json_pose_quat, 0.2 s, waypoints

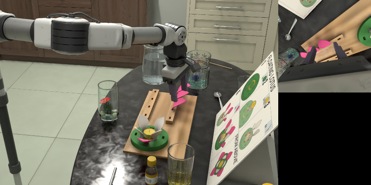R 762 360 101, 7 16 -98, -14 -98 -17, 58. Camera 1177 -743 742, -40 78 -48, 89 46 0
{"arm": {"position": [0.762, 0.360, 0.101], "rotation": [0.084, -0.993, 0.072, -0.032], "gripper": 0.058}}

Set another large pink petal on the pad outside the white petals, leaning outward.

{"arm": {"position": [0.763, 0.363, 0.096], "rotation": [0.085, -0.993, 0.071, -0.033]}}
